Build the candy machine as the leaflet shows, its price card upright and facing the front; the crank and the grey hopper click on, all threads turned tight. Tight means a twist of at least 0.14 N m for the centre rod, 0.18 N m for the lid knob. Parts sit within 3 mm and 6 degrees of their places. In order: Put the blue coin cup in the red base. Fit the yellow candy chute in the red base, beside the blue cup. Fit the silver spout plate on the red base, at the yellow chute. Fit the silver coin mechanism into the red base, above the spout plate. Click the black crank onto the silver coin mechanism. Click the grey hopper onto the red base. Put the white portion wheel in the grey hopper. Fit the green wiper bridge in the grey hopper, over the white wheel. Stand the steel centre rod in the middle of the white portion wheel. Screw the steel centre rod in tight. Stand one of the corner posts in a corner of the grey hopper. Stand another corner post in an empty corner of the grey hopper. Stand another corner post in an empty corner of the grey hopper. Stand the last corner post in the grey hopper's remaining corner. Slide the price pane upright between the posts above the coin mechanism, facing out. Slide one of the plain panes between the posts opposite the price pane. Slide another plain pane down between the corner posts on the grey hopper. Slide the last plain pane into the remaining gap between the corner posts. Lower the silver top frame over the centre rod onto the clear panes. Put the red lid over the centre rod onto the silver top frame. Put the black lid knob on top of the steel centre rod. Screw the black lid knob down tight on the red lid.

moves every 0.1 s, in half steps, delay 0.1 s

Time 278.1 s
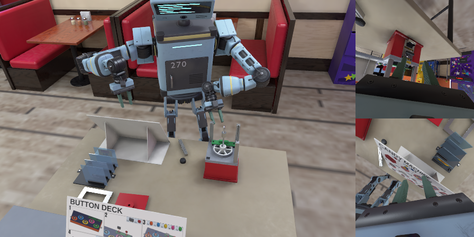C535 R424684542510599486417500444036e365648600 L546730559522564426596500529042e611678594

B484462499
B485464500
B486466500
B486467500
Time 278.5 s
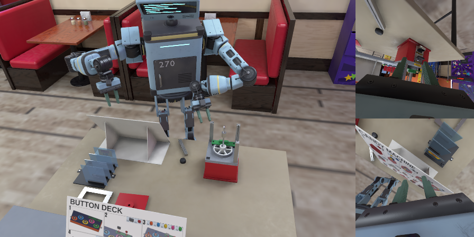C535 R406684546510598486417500444036e347648604 L529730563522564426596500529042e594678598

B487469500
B488472500
B490476499
B491479499
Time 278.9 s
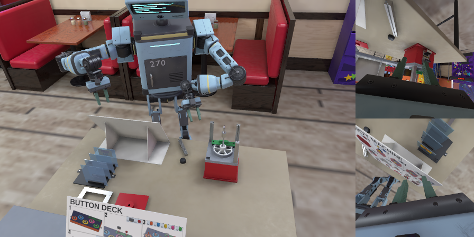C535 R391684550510598486417500444036e331648608 L513730566522564426596500529042e577678602

B493482500
B494486500
B496490500
B497494500
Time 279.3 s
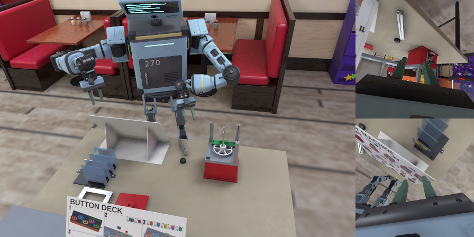C535 R385684551510598486417500444036e325648610 L507730568522564426596500529042e571678603

hold
hold
hold
hold
